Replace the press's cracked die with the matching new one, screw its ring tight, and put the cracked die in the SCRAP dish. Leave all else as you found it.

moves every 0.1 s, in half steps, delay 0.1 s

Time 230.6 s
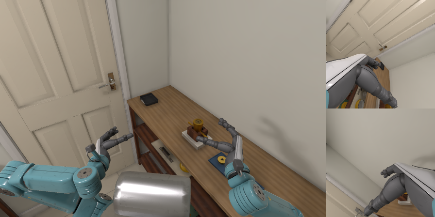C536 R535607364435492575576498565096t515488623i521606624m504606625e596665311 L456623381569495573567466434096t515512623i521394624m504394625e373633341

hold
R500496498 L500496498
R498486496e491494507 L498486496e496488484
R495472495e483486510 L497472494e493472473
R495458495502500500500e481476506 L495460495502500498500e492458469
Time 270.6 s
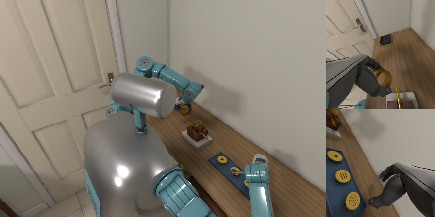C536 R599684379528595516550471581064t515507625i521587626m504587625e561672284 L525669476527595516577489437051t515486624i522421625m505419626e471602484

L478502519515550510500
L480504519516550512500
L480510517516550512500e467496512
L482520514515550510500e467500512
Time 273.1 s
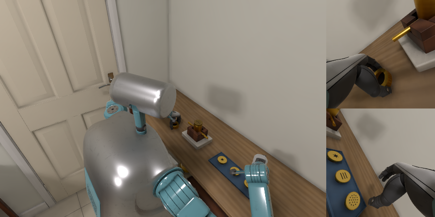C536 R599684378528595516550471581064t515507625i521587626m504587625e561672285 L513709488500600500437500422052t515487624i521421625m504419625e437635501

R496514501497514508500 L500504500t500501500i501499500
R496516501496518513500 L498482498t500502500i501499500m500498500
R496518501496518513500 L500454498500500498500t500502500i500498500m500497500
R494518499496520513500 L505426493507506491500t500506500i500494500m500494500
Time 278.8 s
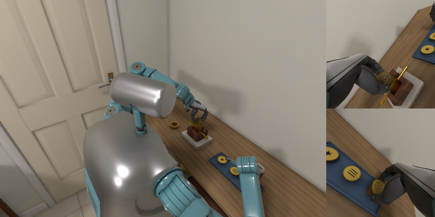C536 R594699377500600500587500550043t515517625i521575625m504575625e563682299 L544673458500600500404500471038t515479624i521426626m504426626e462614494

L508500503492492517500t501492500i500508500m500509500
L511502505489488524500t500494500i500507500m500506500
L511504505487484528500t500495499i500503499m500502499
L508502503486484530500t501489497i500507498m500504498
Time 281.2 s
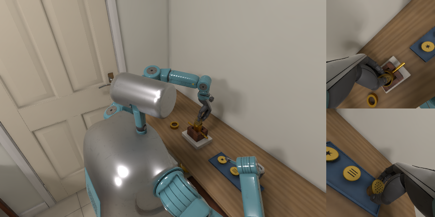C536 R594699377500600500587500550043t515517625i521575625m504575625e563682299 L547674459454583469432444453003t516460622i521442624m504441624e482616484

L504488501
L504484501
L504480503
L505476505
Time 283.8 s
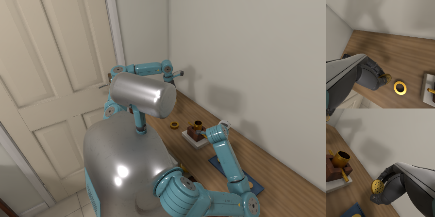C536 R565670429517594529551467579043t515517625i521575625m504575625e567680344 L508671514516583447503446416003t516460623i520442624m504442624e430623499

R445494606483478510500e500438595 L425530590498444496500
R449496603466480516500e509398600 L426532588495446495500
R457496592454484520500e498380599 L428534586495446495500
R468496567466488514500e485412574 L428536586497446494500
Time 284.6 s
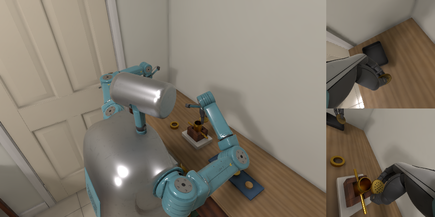C536 R551669456500600500537500593043t515517625i521575625m504575625e564655373 L478685553557577473558438446003t516460623i520442624m504442624e415633497

L440530570498452496500
L456520552499464496500t500487495
R502500500 L472512534500478498500
L484508520500488500500
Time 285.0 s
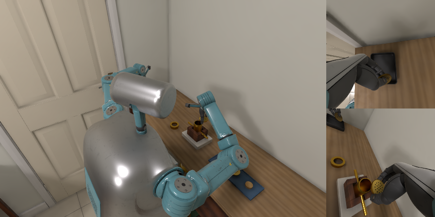C536 R551669456500600500537500593043t515517625i521575625m504575625e564655373 L468690565565575488568436465003t516460623i520442624m504442624e417634498

L493504511500494500500e506490503
Le502490498
hold
hold
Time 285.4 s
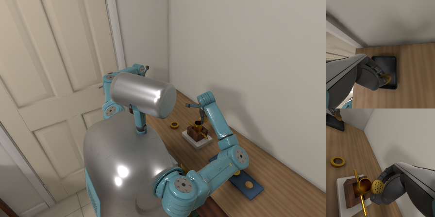C536 R551669456500600500537500593043t515517625i521575625m504575625e564655373 L467691567565575490569436466003t516460623i520442624m504442625e418633498

hold
hold
R485508508 L501522504
R470518516e491496511 L501544506
R468526518e497488508 L501550506500498500500
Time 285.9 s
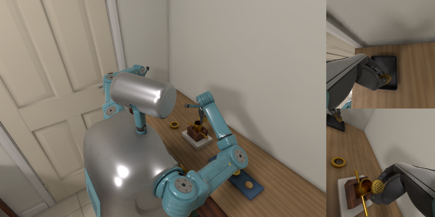C536 R548671458500600500537500593043t515517625i521575625m504575625e563655374 L467696567565575490569436467003t516460623i520442624m504442625e419634499

R475524513e501486504 L502544504
R485524506e504492499 L502534500
R494522501e505498495 L500524500
R500518498e503504494 L498512500
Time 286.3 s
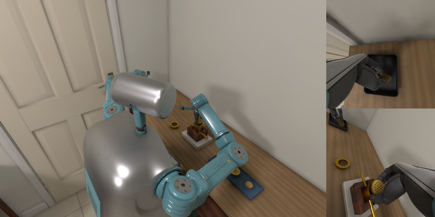C536 R544676459500600500537500593043t515517625i521575625m504575625e563653374 L468703567565575491569436467003t515460623i520442624m504442625e421636499

R502512500e501504496
R500508500
hold
hold
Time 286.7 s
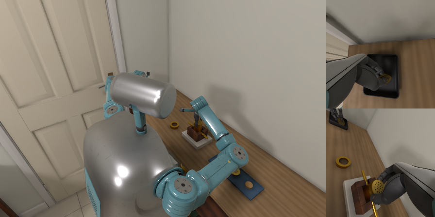C536 R544679459500600500537500593043t515517625i521575625m504575625e564654373 L468704568565575491569436467003t515460623i520442624m504442625e421636499

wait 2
Rt500504500i499497500m500499500 L500498500502500504500t500494498i500506498m500502499
R500500500500498500500t500501500i500500501m500499500 L502498500505500507500t499500500i500501500m500501500
Rt500499500i500501500m500501500 L502500500506500513500t500501500i500499500m500499500
R500496500t500498500i500502500m500502500 L504504498508500517500t500501500i500498500m500498500e504502501
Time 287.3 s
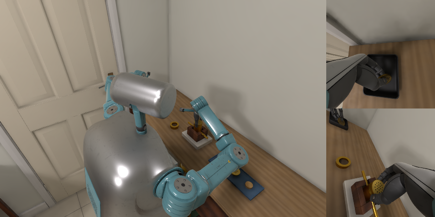C536 R544678459500600500537500593044t515516625i521575626m504575625e564654373 L468704568563577492571438466005t515461623i520442625m504441625e421636499

R500478500t500498500i500502499m500503500 L504504498508500519500t500502500i500498500m500497500
R501458496500502500500t500497500i500503500m500503500 L502506498508500519500t500503500i500497500m500497500
R515456474506506497500t500493500i500509500m500508500 L502504500508500519500t500510501i500490500m500492500
R532462450515510494500t500493500i500509500m500508500 L500504500508500517500t500516501i500483500m500487500
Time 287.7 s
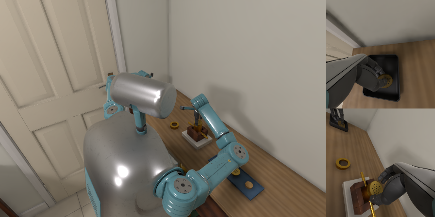C536 R544673459500600501537499593050t515513625i521579626m504579625e565651372 L468705568551586498579452462011t515464623i520438625m504438625e423635500

R549478425535516488500 L498502500508500515500t500517501i500483500m500486500
R557488408552518481500m500503500 L494502503506500513500t500512500i501491500
R560492400540518485500 L492500503505500511500t500507500i501498500
R562494399519518492500e532518387 L490500503503500508500m500496501e500508500
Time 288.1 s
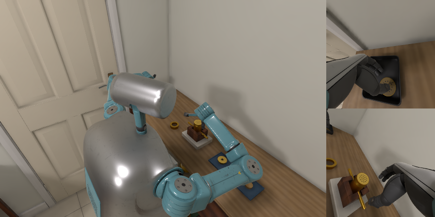C536 R556668443512595528546470584064t515507625i521586625m504586625e576660349 L467706568541591502584463460043t515481624i521422625m504425625e425635500

R564500403503518496500e523500398 L491500505503500506500
R567502405496518497500e516496401 L493500505503500506500
R567508405494516499500e508496400
R565512405494514499500e503494393
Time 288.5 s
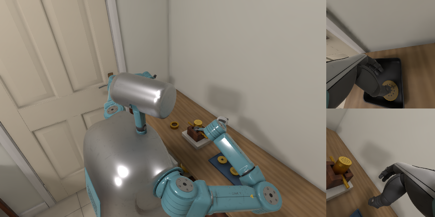C536 R570668422519594529555465576064t515507625i521587625m504586625e579660327 L465705569537593504585467459046t515483624i521422625m504422625e425635500

R565518405494514497500e494494390 Lm500500501
R565518407493512495500e486490387 Lm500500501
R565520407493512495500e477484384
R565520407494512497500 Lm500500499
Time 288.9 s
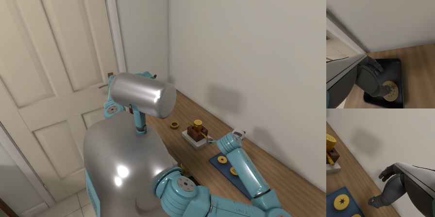C536 R584671401524594523561467572064t515507625i521587625m504586625e576658303 L465705569537593504585468459046t515484624i521422625m504423626e425636500

R561518412494510497500
R554516421496510497500
R543514438496508497500
R529510458498506498500
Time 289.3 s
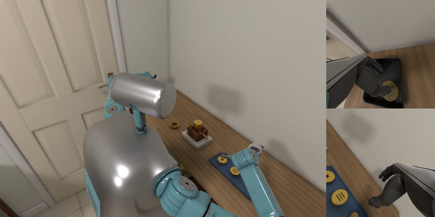C536 R596675383528594518566468568064t515507625i521587625m504586625e568652284 L465705569537593504585467459046t515484624i521422625m504423625e425636500

R517504478
hold
hold
hold
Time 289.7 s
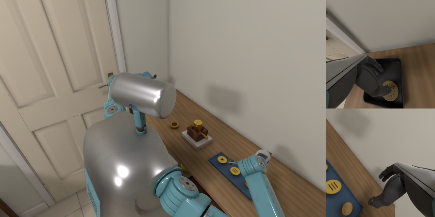C536 R599676378528594517567468567064t515507625i521587625m504586625e567651282 L465705569537593504585467459046t515484624i521422625m504423625e425636500

L504472498503498506500t500506500i500495500m500494500
L509442491505494511500t500510500i500490500m500490500
L523430473508484515500
L534436453508476513500t500506500
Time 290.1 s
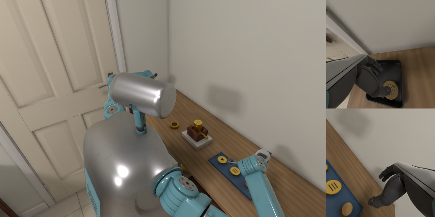C536 R599676379529594517567468567064t515507625i521587625m504586625e567651282 L466700568534594507587472460056t515488624i521418625m504418625e425634500

L549456423505466507500
L558476398504456503500
L564488385504452503500
L566492385502450502500
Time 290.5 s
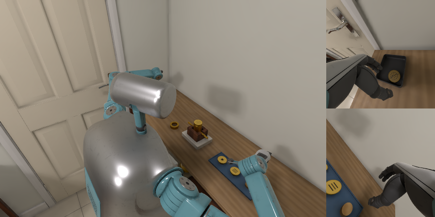C536 R599676379529594517567468567064t515507625i521587625m504586625e567651282 L476689551523595520597479486066t515494624i521412625m504413625e430629500

L566498385498452502500e565486504
L566504385492452503500e575484501
L568510387486454504500
L569518389480454504500
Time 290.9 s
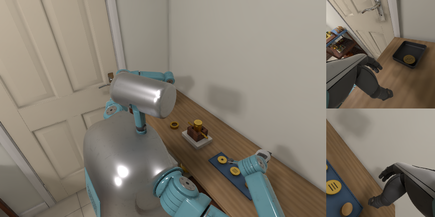C536 R599676379529594517567468567064t515507625i521587625m504586625e567651282 L490689527513596526596481520066t515494624i521412625m504413625e444627500

L567524391476456505500
L565528393472456506500
L564530399472458504500
L559528408474462503500
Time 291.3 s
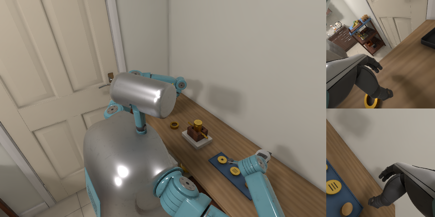C536 R599676379529594517567468567064t515507625i521587625m504586625e567651282 L503694503503599513585491552066t515494624i521412625m504413625e459631498

L544522430480472503500
L528516454486482500500
L515508476492490499500
L508504487496494501500
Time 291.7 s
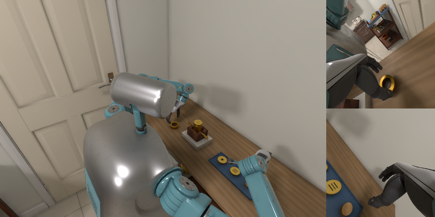C536 R599676379529594517567468567064t515507625i521587625m504586625e567651282 L511697490500600501574499567066t515494624i521412625m504413625e465634497

hold
hold
hold
hold
L500502500
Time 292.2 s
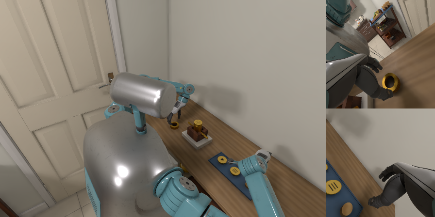C536 R599676379528594517567468567064t515507625i521587625m504586625e567651282 L512698489500600500573500568066t515494624i521412625m504413625e466635497

hold
hold
hold
L498518502t500501500i500499500m500499500
L497536506
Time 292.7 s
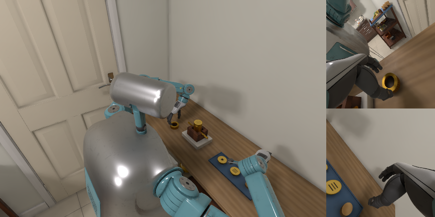C536 R599676379528594517567468567064t515507625i521587625m504586625e567651282 L512698489500600500573500568066t515494624i521412625m504413625e466635497

L497542506e506514499
L499538504e504508498
L500532500
L500528500
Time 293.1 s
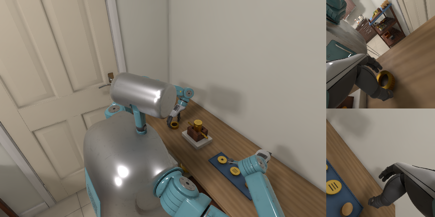C536 R599676379529594517567468567064t515507625i521587625m504586625e567651282 L511707490500600500573500568068t515495624i521412625m504412625e467638496

L500518500
hold
Lm500499501
hold
Lt500496500i500504500m500503501
Lt500491500i500510500m500508500
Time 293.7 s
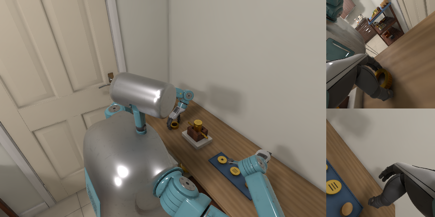C536 R599676379528594517567468567064t515507625i521587625m504586625e567651282 L511709490499600500573501568068t515495624i521412625m504412625e467639496

Lt500487500i500513500m500512500
Lt500488500i500511500m500512500
Lt500495500i500502500m500499500
Lt501483498i499509499m500501499
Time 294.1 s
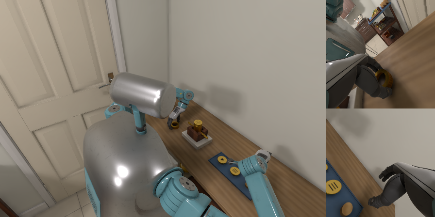C536 R599676379528594517567468567064t515507625i521587625m504586625e567651282 L512709490500600500573500568054t515489624i522421625m504419625e467639496

Lt502470494i499516497m500505498
Lt503468493i499520496m500508498
L500500500t503467492i499523495m500512498
L500480500500500498500t503467492i499524495m500513498
L500454500503498496500
